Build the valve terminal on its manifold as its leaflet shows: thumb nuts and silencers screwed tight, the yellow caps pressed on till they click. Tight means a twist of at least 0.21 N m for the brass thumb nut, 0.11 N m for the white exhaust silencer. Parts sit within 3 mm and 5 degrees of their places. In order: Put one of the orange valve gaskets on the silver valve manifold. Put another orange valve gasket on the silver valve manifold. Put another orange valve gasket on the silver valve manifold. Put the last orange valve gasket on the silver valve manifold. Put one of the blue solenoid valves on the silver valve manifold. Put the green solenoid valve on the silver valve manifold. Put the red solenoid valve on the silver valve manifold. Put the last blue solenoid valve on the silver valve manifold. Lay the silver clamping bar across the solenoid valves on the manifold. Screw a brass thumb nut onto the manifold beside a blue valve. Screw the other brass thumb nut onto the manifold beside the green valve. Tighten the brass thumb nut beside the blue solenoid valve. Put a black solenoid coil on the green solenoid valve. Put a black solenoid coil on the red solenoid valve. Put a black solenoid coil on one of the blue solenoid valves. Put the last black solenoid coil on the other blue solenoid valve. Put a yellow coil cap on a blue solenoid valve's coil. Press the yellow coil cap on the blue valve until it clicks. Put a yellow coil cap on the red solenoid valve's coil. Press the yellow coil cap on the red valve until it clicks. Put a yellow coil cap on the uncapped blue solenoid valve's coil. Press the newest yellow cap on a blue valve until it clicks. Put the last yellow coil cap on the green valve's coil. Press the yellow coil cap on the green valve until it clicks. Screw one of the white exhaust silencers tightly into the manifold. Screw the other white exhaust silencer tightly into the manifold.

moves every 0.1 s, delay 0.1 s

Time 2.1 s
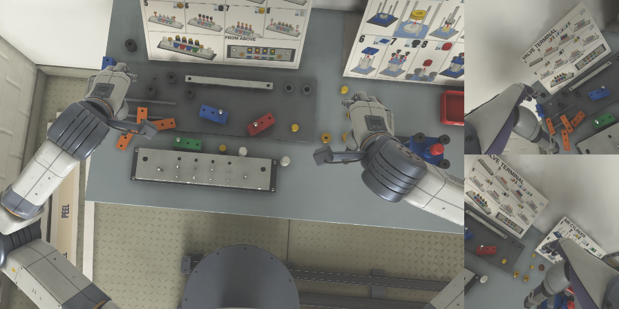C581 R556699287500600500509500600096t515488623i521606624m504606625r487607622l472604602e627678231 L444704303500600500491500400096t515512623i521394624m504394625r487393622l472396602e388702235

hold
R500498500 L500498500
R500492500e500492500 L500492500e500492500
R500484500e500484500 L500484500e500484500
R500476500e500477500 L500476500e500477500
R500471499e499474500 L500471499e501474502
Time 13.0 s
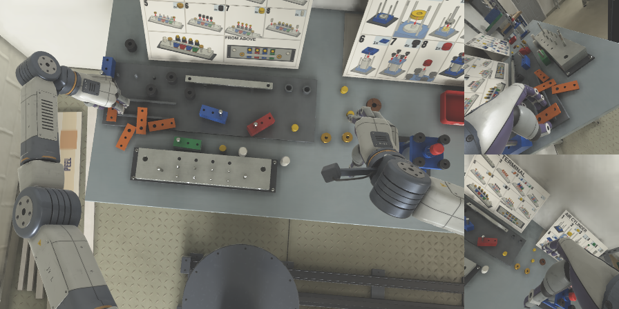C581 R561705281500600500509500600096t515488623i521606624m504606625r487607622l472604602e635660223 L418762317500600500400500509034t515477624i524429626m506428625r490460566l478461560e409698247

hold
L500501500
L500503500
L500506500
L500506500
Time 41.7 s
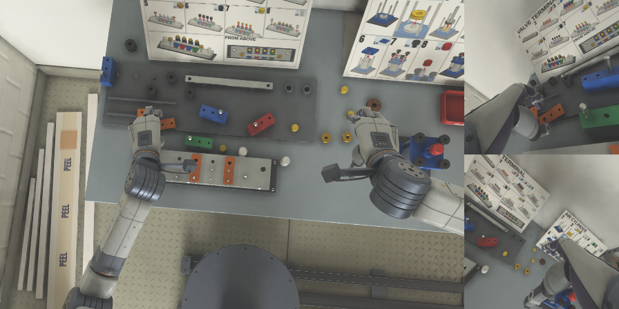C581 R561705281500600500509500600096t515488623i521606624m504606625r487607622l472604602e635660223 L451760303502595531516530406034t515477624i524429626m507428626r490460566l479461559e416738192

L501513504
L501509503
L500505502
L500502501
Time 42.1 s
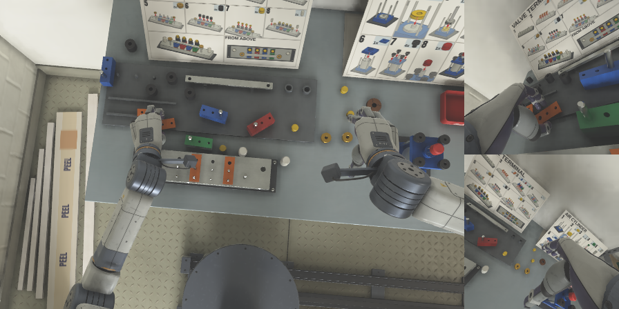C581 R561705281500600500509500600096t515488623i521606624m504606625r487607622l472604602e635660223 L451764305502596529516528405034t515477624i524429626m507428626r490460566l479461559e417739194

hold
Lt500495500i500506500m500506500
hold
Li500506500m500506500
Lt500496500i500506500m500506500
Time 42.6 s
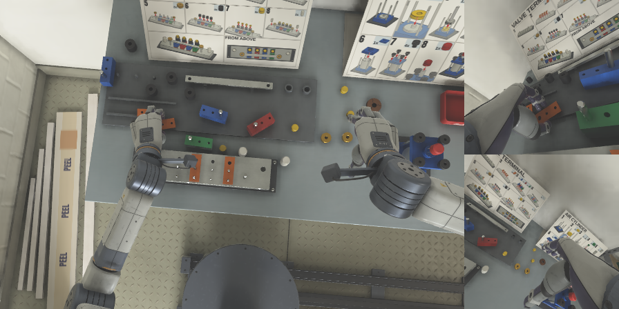C581 R561705281500600500509500600096t515488623i521606624m504606625r487607622l472604602e635660223 L451765305502596529516528405026t515474624i524433626m507432626r490460566l479461559e418739194

Lt500496500i500506500m500506500
Lt500496500i500506500m500506500
Lt500498499i499502499m500502499
Lt500495498i499503498m500502498r500499498l500500499
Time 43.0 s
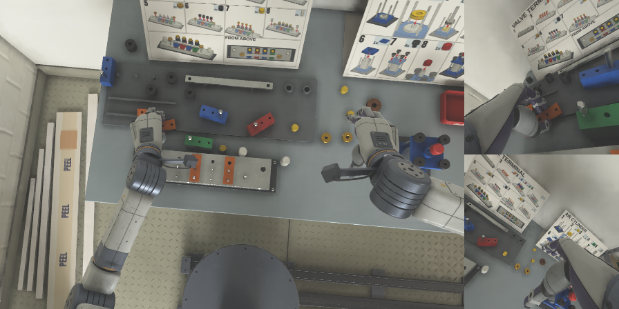C581 R561705281500600500509500600096t515488623i521606624m504606625r487607622l472604602e635660223 L451765305502596529516528405017t515471625i524439626m507438626r490460566l479461559e418739194

Lt500492498i499505498m500504498r500500497l500500497
hold
Li500503500r500500497
Lr500500497l501499498
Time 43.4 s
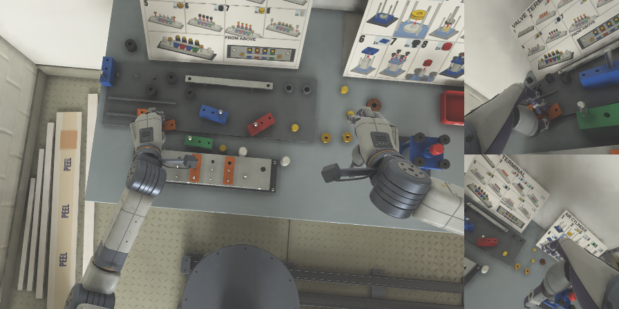C581 R561705281500600500509500600096t515488623i521606624m504606625r487607622l472604602e635660223 L451764305502596529516528405011t515468624i523443625m507440625r490460563l479461557e417739194

Lm499504499l501499498
Lr500500497l500499498
L500500500
L500497499r500499498l500500498
L500493498
L499491498
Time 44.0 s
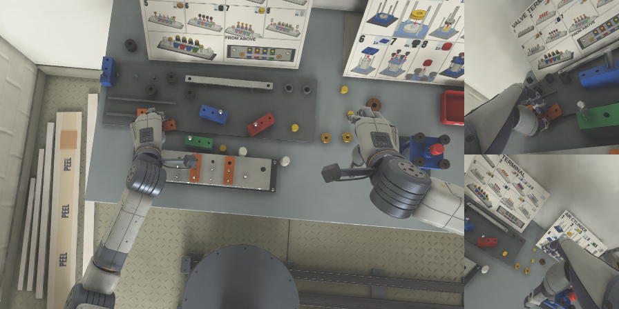C581 R561705281500600500509500600096t515488623i521606624m504606625r487607622l472604602e635660223 L451764305502596529516528405011t515467624i523443625m506440626r491460559l479460554e417739194

L499492498r499499499l500499499
hold
hold
L501500500
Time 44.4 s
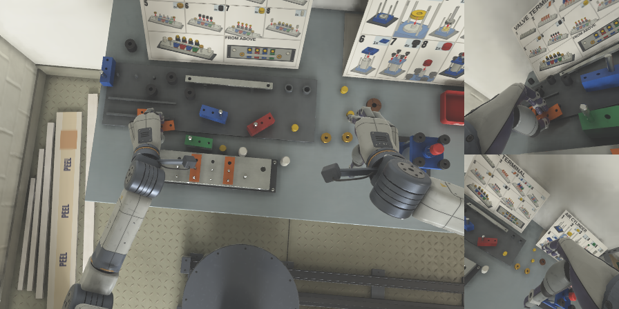C581 R561705281500600500509500600096t515488623i521606624m504606625r487607622l472604602e635660223 L451761304502596529516528405011t515467624i523443625m506440626r490459558l478459552e417738194

hold
hold
hold
L500493500
L500484499500501500500
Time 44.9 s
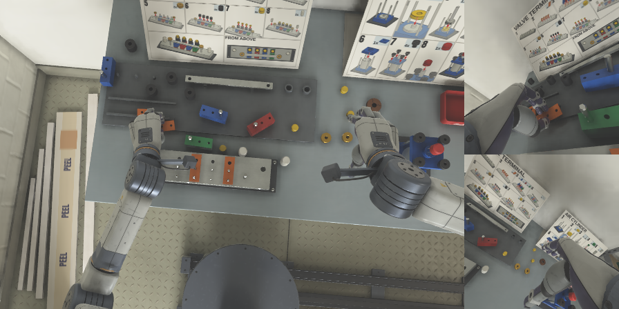C581 R561705281500600500509500600096t515488623i521606624m504606625r487607622l472604602e635660223 L451761304502596529516528405011t515467624i523443625m506440626r490458558l478459552e417738194

L501468498499505502500
L502459494498511503500
L505460490496520506500e463474517
L507471486495528507500
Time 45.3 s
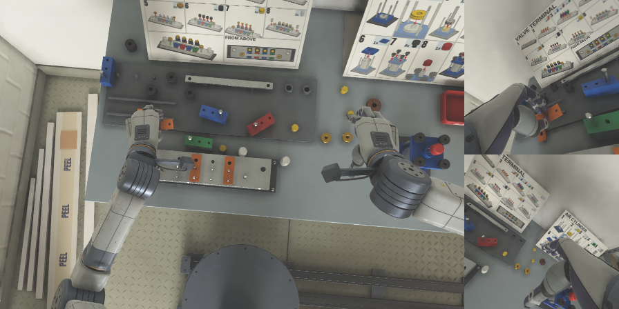C581 R561705281500600500509500600096t515488623i521606624m504606625r487607622l472604602e635660223 L452749303502596527507527404011t515467624i523443625m506440626r490458558l478459552e412736197

L509484483494533508500
L509494483494534507500
L509500482494534507500
L509503483494534506500
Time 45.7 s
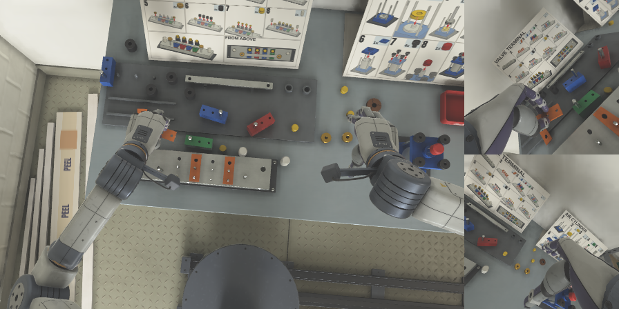C581 R561705281500600500509500600096t515488623i521606624m504606625r487607622l472604602e635660223 L455743296501598519464518409010t515467624i523445624m506440626r490458558l478459552e397723202

L509504482494535505500
L509504483494535504500
L509504483494535503500
L510504483494535503500
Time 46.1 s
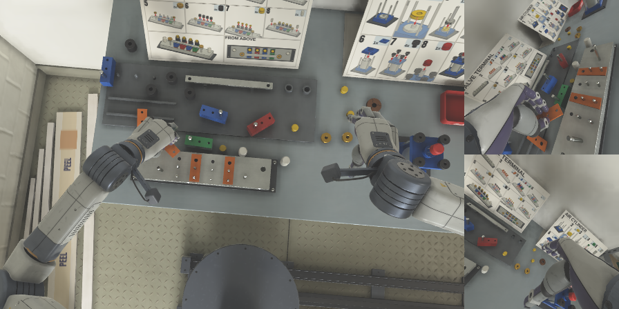C581 R561705281500600500509500600096t515488623i521606624m504606625r487607622l472604602e635660223 L458745289501599511426508433010t515467624i523445624m506440626r490458558l478459552e388711206

L510504483494535502500
L510505483494535501500
L509507483494535501500
L509510484494533500500
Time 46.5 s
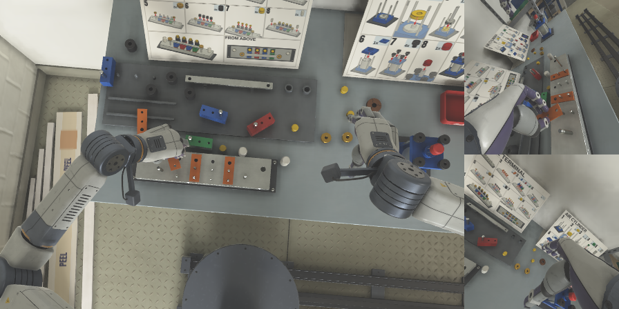C581 R561705281500600500509500600096t515488623i521606624m504606625r487607622l472604602e635660223 L462746282501600503404502473010t515467624i523445624m506440626r490458558l478459552e388707212

L507512488495526500500
L505513492496516500500
L502509497498508500500
hold
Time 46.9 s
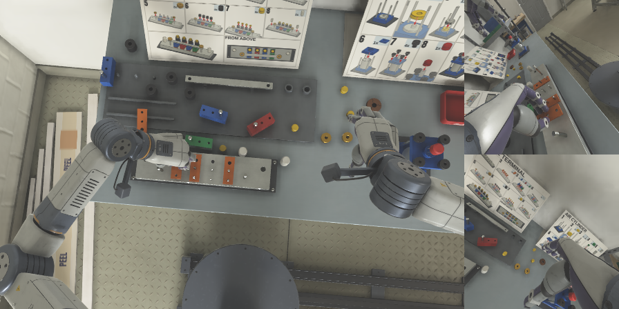C581 R561705281500600500509500600096t515488623i521606624m504606625r487607622l472604602e635660223 L465751277501600497400501503010t515467624i523445624m506440626r490458558l478459552e392710218

L500500500500500500500
hold
hold
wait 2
L499501501499500499500
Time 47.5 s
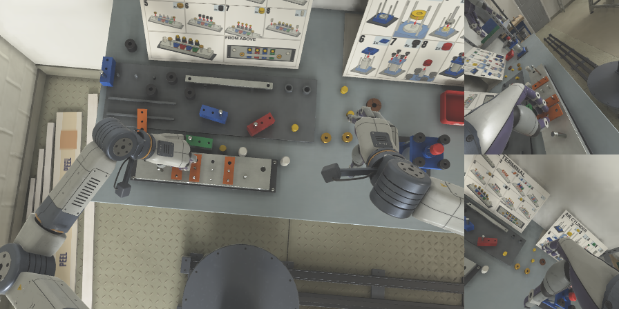C581 R561705281500600500509500600096t515488623i521606624m504606625r487607622l472604602e635660223 L465751277501600497400501504010t515467624i523445624m506440626r490458558l478459552e393710218

L499502502497500497500
L499504502496501497500
L499505502
L500505501
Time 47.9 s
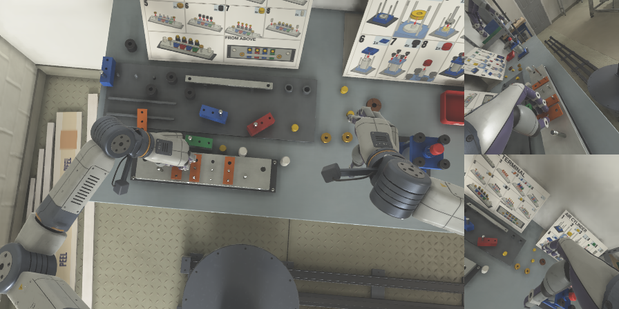C581 R561705281500600500509500600096t515488623i521606624m504606625r487607622l472604602e635660223 L464752278504600494400504504010t515467624i523445624m506440626r490458558l478459552e393711219

L500505500
L500505499501500500500
L500506499503500500500
L500506499
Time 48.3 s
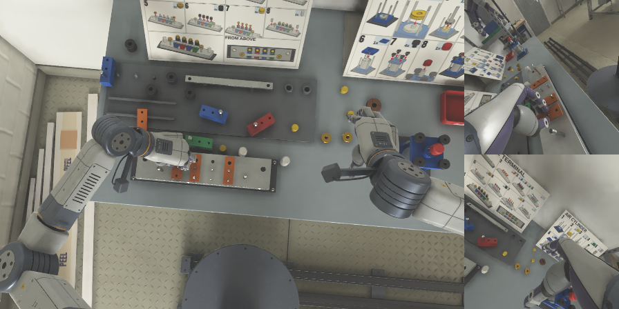C581 R561705281500600500509500600096t515488623i521606624m504606625r487607622l472604602e635660223 L464754278504600493400504505010t515467624i523445624m506440626r490458558l478459552e394712218

L500506499
L500506500
L500506500
L500506500
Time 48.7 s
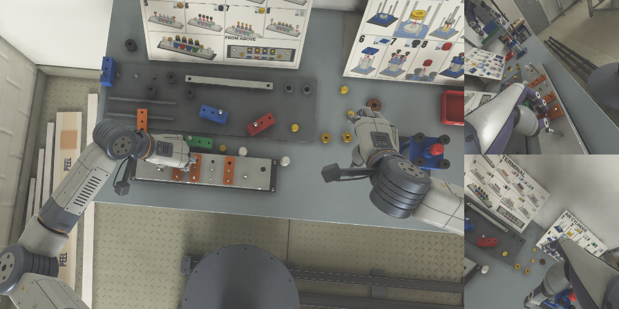C581 R561705281500600500509500600096t515488623i521606624m504606625r487607622l472604602e635660223 L464756278504600495400504505010t515467624i523445624m506440626r490458558l478459552e394712217

L500506500
hold
L500500500
hold
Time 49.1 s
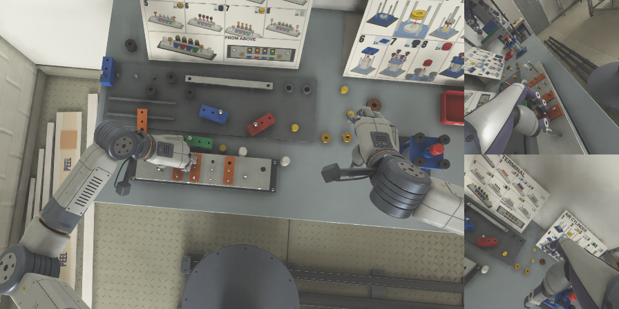C581 R561705281500600500509500600096t515488623i521606624m504606625r487607622l472604602e635660223 L465758278504600496400504505010t515467624i523445624m506440626r490458558l478459552e394713217

hold
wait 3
Lr500499499
Lt501496499i500499500m500503498r500499500
L499499500t500501500i500494501m500499499r500500503l501502502
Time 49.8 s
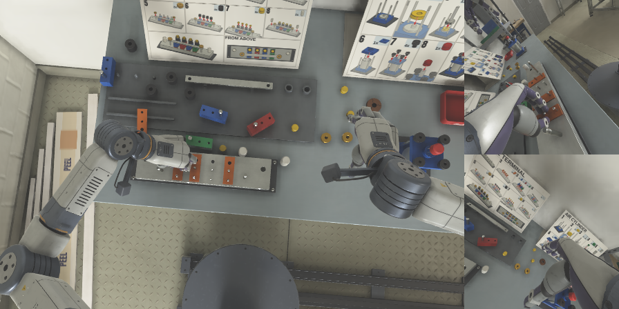C581 R561705281500600500509500600096t515488623i521606624m504606625r487607622l472604602e635660223 L465758278504600495400504505010t515467624i523445624m506440626r490458558l478459552e394713217

Lt500505500i500490501m500494499r500501504l500501503
L500499500t500506501i500490501m500493500r500502507l501502506
Ll500501505
L500499500r500501504
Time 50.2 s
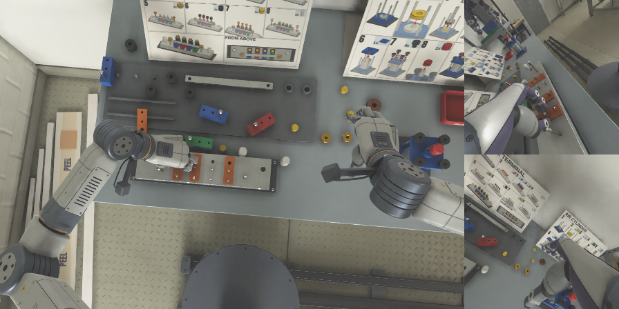C581 R561705281500600500509500600096t515488623i521606624m504606625r487607622l472604602e635660223 L464758278504600495400504505020t515471624i523436625m506435625r490459562l478460556e394713217

L500493500501499500500t500501500r500500502l500500502
L499484501501498500500t500505500i500495500m500496500
L498470502501491500500
L495461505501483500500m500496500
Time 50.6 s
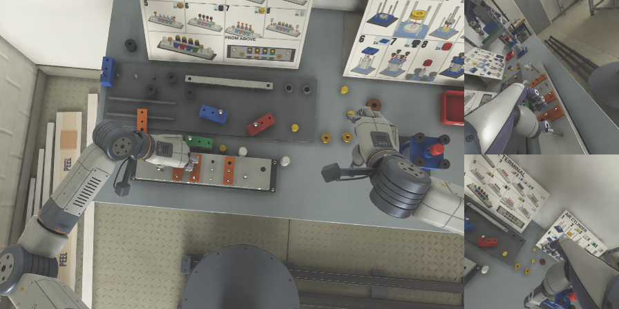C581 R561705281500600500509500600096t515488623i521606624m504606625r487607622l472604602e635660223 L464755278504600496400504504026t515474625i523432626m506432625r490460566l479461560e393712217

L492466507502474501500
L490478509502467501500
L490492510503464500500
L490499510503463500500
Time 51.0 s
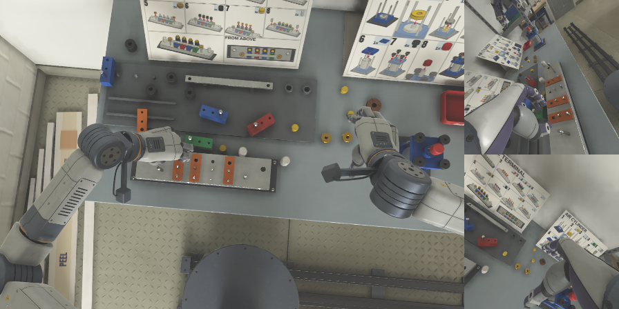C581 R561705281500600500509500600096t515488623i521606624m504606625r487607622l472604602e635660223 L462743280503600500404503474034t515478625i523429626m506428625r490460566l479461560e387706213

L490503511503463499500
L490504511503463499500
L490506511504463498500
L490506510504463498500e510522485
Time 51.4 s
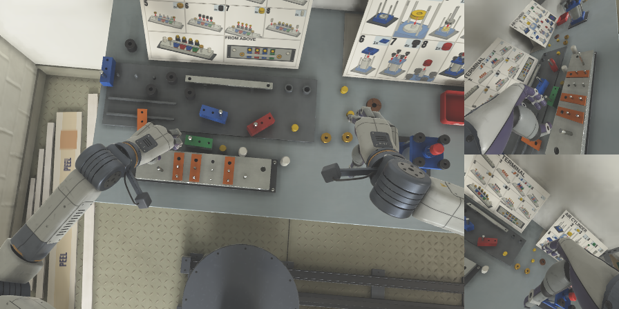C581 R561705281500600500509500600096t515488623i521606624m504606625r487607622l472604602e635660223 L458743285503600505427505431034t515478625i523429626m506428625r490460566l479461560e384704206

L489506510504463497500
L489505510503463497500
L489506511503463497500
L490506511503463497500
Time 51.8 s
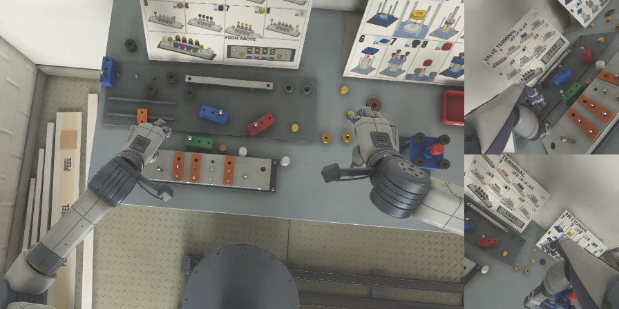C581 R561705281500600500509500600096t515488623i521606624m504606625r487607622l472604602e635660223 L453745289503599511468512406034t515478625i523429626m506428625r490460566l479461560e388714200

L490507510503463496500
L490506510504463495500
L490506511504463495500
L490506511503463495500
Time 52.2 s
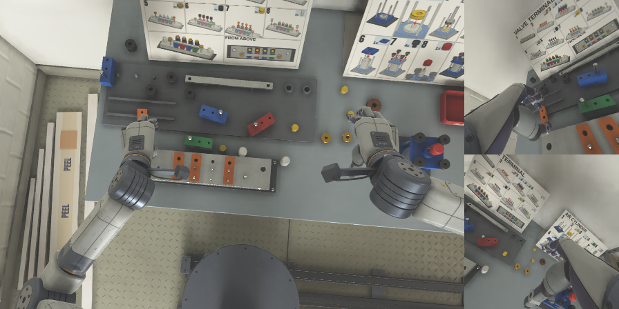C581 R561705281500600500509500600096t515488623i521606624m504606625r487607622l472604602e635660223 L449747293502598517517517403034t515478625i523429626m506428625r490460566l479461560e401727199

L490506511503463494500
L490507510503463493500
L490507510504463492500e541516514
L491507510503464492500e539512517
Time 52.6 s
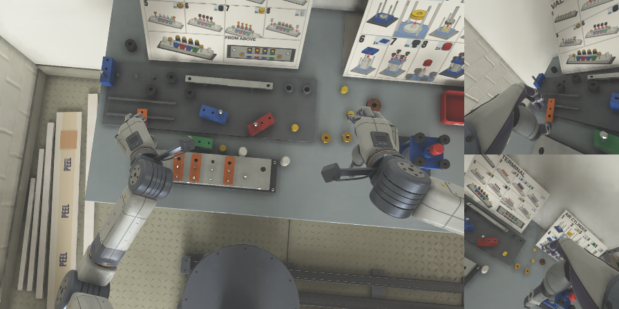C581 R561705281500600500509500600096t515488623i521606624m504606625r487607622l472604602e635660223 L445749298501597523562518423034t515478625i523429626m506428625r490460566l479461560e417737202

L491507511503464492500e538509519
L491509511503464491500
L490512511504464491500
L491516510504467491500
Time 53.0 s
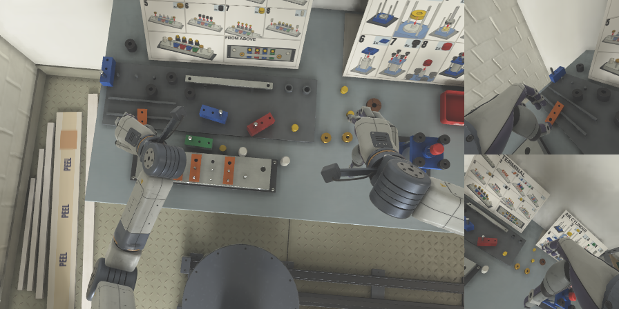C581 R561705281500600500509500600096t515488623i521606624m504606625r487607622l472604602e635660223 L441752302500596528592511462034t515478625i523429626m506428625r490460566l479461560e432741209

L493518507503476493500
L496518504502486496500
L498512502501494498500
hold
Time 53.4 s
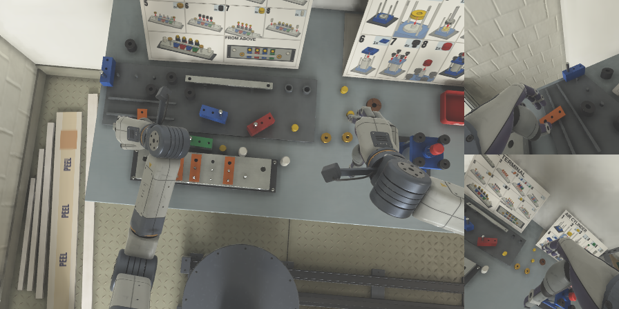C581 R561705281500600500509500600096t515488623i521606624m504606625r487607622l472604602e635660223 L438758305499595532600503495034t515478625i523429626m506428625r490460566l479461560e442742213

hold
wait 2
L500506503498500498500
L499512505497501497500
L499516506497501497500
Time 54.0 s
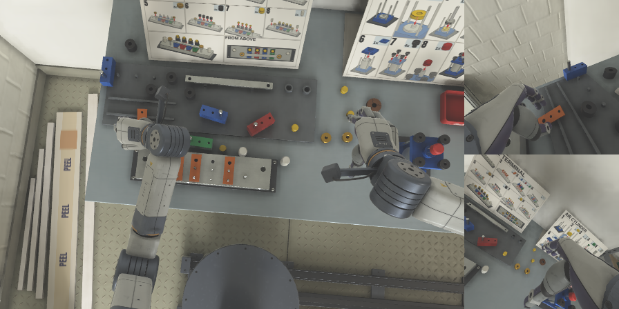C581 R561705281500600500509500600096t515488623i521606624m504606625r487607622l472604602e635660223 L438760305500595532600501497034t515478625i523429626m506428625r490460566l479461560e443742213

L500514505e498499502
L501509503
hold
hold
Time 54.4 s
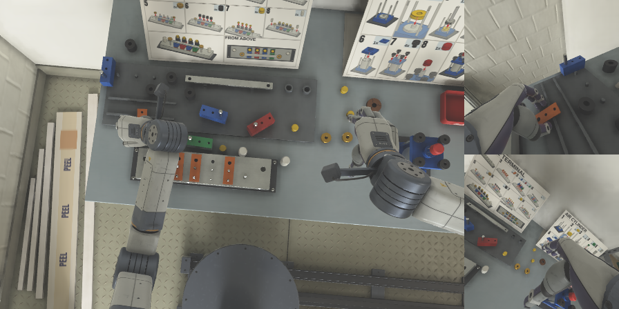C581 R561705281500600500509500600096t515488623i521606624m504606625r487607622l472604602e635660223 L438765307502595530600499496034t515478625i523429626m506429625r490460566l479461560e443741214

Lt500493500i500505500m500504501
hold
L500502500t500493500i500506500m500505500
Lt500494500i500506500m500506500
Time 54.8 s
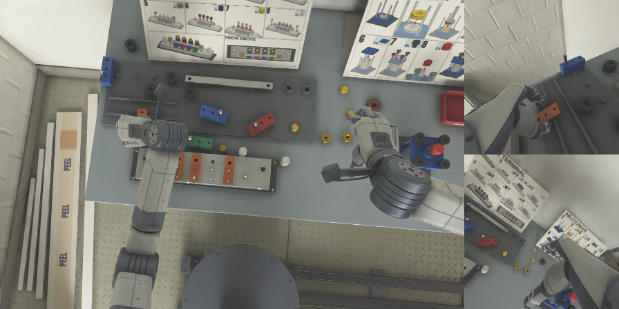C581 R561705281500600500509500600096t515488623i521606624m504606625r487607622l472604602e635660223 L438765307502595530600499496027t515473625i523432626m506430626r490460566l479461560e443741214

Lt500495500i500506500m500506500
Lt500500499i500501500m500505500
Lt501495498i500503499m500501499
Lt501491497i500505498m500502498r500500498l500499498
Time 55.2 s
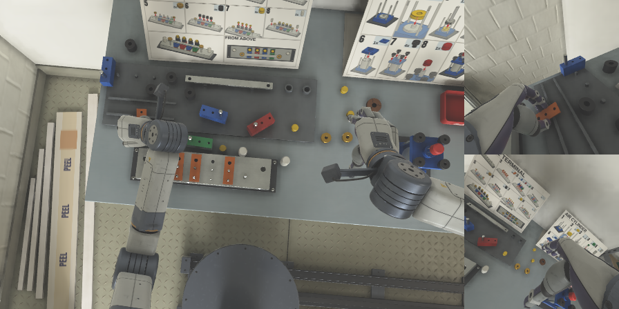C581 R561705281500600500509500600096t515488623i521606624m504606625r487607622l472604602e635660223 L438765307502595530600499496021t515471625i524435626m507435626r490460566l479461560e443741214

Lt501490498r500500497l501500497
hold
Lr500500497l501499497
Lr500500497l501500498
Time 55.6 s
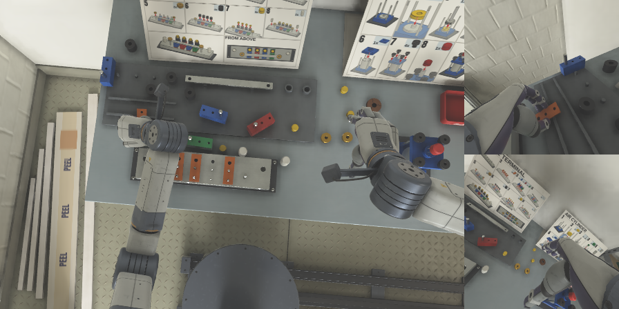C581 R561705281500600500509500600096t515488623i521606624m504606625r487607622l472604602e635660223 L438765307502595530600499496019t515469624i524436625m507435625r490460564l479461557e443741214

Lt500493498l500500498
Lr500500497l500500498
L500500500
L500497499
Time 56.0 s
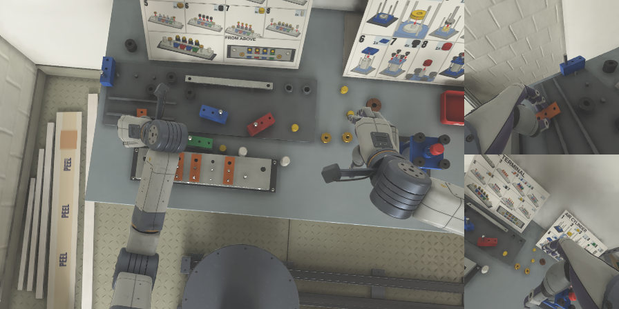C581 R561705281500600500509500600096t515488623i521606624m504606625r487607622l472604602e635660223 L438765307502595530600499496017t515468624i524436625m507436624r490460560l479460555e443741214

L500495498t501496499r500499498l500499499
L499493498l500499499
L499493498l500499499
L500495499t501500500i499500500r500499500
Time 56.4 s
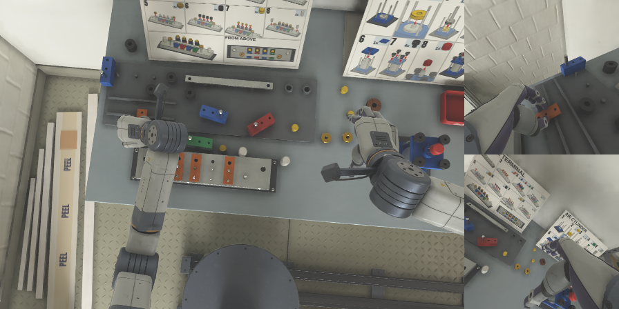C581 R561705281500600500509500600096t515488623i521606624m504606625r487607622l472604602e635660223 L438763307503596530600499496012t515464623i524439625m507436624r490459558l478459553e443741214

Ll500500501
Lr500499501
Lm500500501r500500501
Li501500500r500500502l501501501
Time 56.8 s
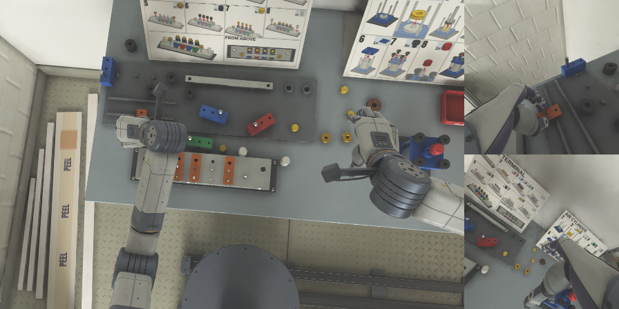C581 R561705281500600500509500600096t515488623i521606624m504606625r487607622l472604602e635660223 L438762306502595530600499496012t516464623i523439625m507437624r490458558l478459553e443741214

hold
Lt499499501i501502501m500504500r500501507l501502506
Lm500505500
Li500503500m500505500
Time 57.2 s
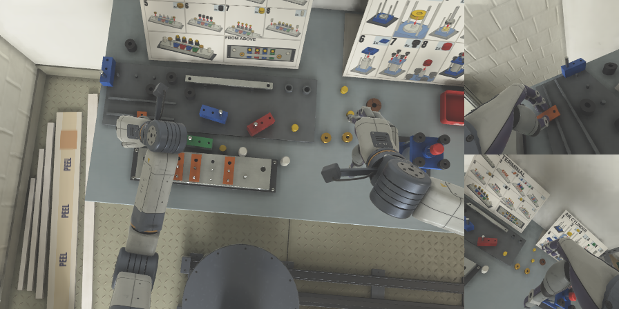C581 R561705281500600500509500600096t515488623i521606624m504606625r487607622l472604602e635660223 L438762306502595530600499496011t516464623i524439625m507437625r490459561l479460555e443741214

Lt500497501i500505500m500505500
Lt500497500i500505500m500505500
Lt500496500i500505500m500505500
L500494500t500495500i500506500m500505500
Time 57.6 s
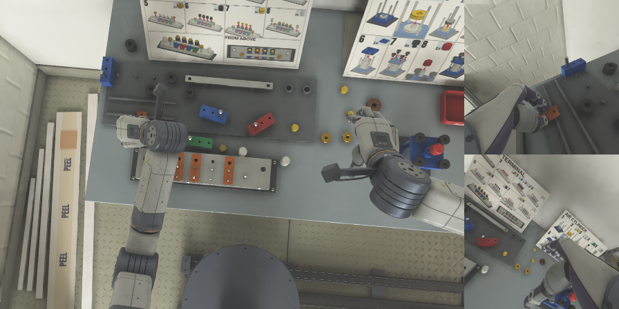C581 R561705281500600500509500600096t515488623i521606624m504606625r487607622l472604602e635660223 L438762306502595530600499496003t515462625i524444626m507444625r490460566l479461560e443741214

L500488499m500505500
L500489500t500496499i499503499m500502499r500500499
L500495500t501492497i498505498m499505498r500500497l500500498
Lt500495498i499503499m499503499l500500497
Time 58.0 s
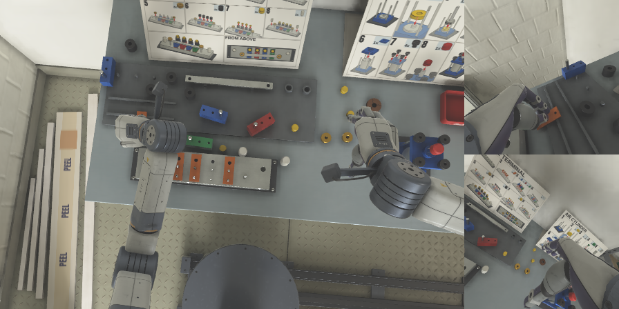C581 R561705281500600500509500600096t515488623i521606624m504606625r487607622l472604602e635660223 L438759306503595530600499496000t515459625i524449626m507448626r490459566l479461560e443741215

Lr500500497
L500497500t500498499i500501499m500501499
L500491500t500506500i501491501m501493500r500500501l500500501
L501481500t500516501i501481502m500486501
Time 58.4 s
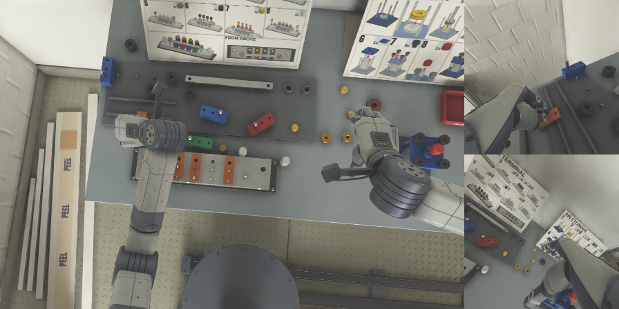C581 R561705281500600500509500600096t515488623i521606624m504606625r487607622l472604602e635660223 L438758306502596530600499496000t515458624i524450625m506449625r490460563l479461557e443741215

L502469500t500520501i500483501m500483501r500500502l500500503
L507461500t500515500i499486499m500485500r500500502l500500502
L517461500
L523469499
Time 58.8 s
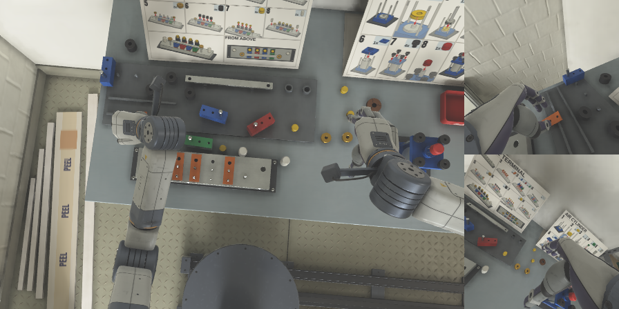C581 R561705281500600500509500600096t515488623i521606624m504606625r487607622l472604602e635660223 L439748306503595530600499496029t515476625i524432626m506432626r490460565l479461559e443739219

L521478499e520496511
L513487499e520499505
hold
hold
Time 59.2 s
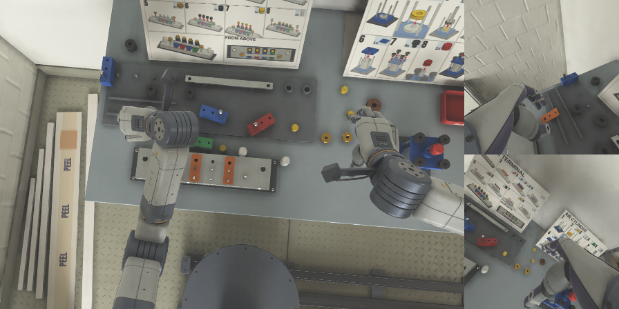C581 R561705281500600500509500600096t515488623i521606624m504606625r487607622l472604602e635660223 L446738306502595530600499496035t515478624i524428625m506428625r490460565l478461560e450737224

L500500501
hold
hold
hold
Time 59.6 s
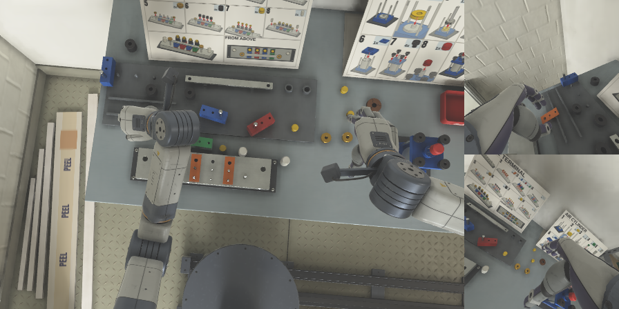C581 R561705281500600500509500600096t515488623i521606624m504606625r487607622l472604602e635660223 L447738306502596530600499496035t515478624i524428625m506428625r490460565l478461560e451737224

L498496499i500501500e504500500
L495494498e505500500
L488500497e499503495
L481512496499501501500e491506489
